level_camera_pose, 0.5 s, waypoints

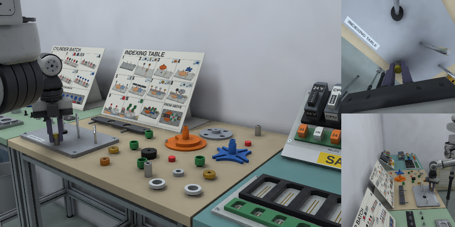R -356 332 973, 0 100 1, 94 0 33, 17. Base. Camera 368, 0 26 97, 100 2 0
R411583493500600501594500533017 B500500500

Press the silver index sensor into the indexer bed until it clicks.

R411583493500600500594500533009
